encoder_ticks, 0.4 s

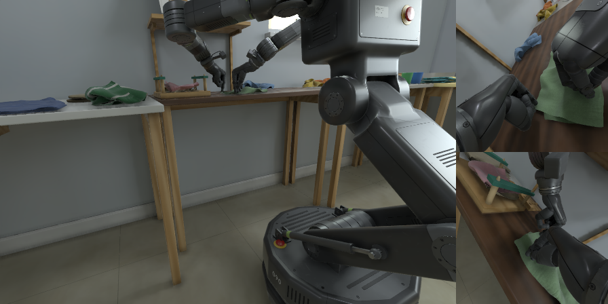R joints 110 2 -118 97 -143 51 -83, 517 142 800, 21 12 -97, 84 49 24, 0, tips 13 54 122, 20 50 125, 3 48 126, -12 47 122, -27 49 110. L joints 92 45 -92 78 111 -39 -35, 628 176 800, 10 -14 -98, -56 81 -17, 0, tips 21 -44 80, 17 -48 124, 6 -44 74, -10 -40 66, -22 -39 60. Torso joints 184. Base. Camera -452 625 848, 87 -38 -32, -41 -91 -3
3295,2066,711,3155,423,2631,1104,0,13,54,122,20,50,125,3,48,126,-12,47,122,-27,49,110,3090,2563,1000,2937,3316,1601,1645,0,21,-44,80,17,-48,124,6,-44,74,-10,-40,66,-22,-39,60,184,0,0,2048

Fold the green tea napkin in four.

3287,2066,708,3153,414,2631,1107,0,17,67,115,20,35,119,4,41,122,-12,47,122,-27,49,110,3095,2560,980,2933,3332,1614,1634,0,21,-44,80,18,-47,124,6,-44,74,-10,-40,67,-22,-39,60,184,0,0,2048
